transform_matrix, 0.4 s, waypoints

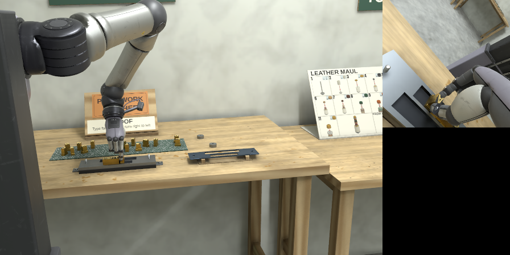R 349 -238 41, 8 -1 -100, -100 1 -8, 5, tips 13 26 104, 13 49 106, 5 38 53, -8 36 47. Base. Camera -750 -312 435, 95 -12 -28, -14 -99 -3
matrix: -0.008 -0.997 0.076 0.349 -1.000 0.007 -0.011 -0.238 0.011 -0.076 -0.997 0.041; gripper: 0.005; thumb: 0.013 0.026 0.104; index: 0.013 0.049 0.106; middle: 0.005 0.038 0.053; ring: -0.008 0.036 0.047
base: 0.000 0.000 0.000

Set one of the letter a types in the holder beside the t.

matrix: -0.008 -1.000 -0.015 0.353 -1.000 0.008 -0.015 -0.235 0.015 0.015 -1.000 0.036; gripper: 0.000; thumb: 0.013 0.037 0.101; index: 0.015 0.038 0.102; middle: 0.005 0.037 0.053
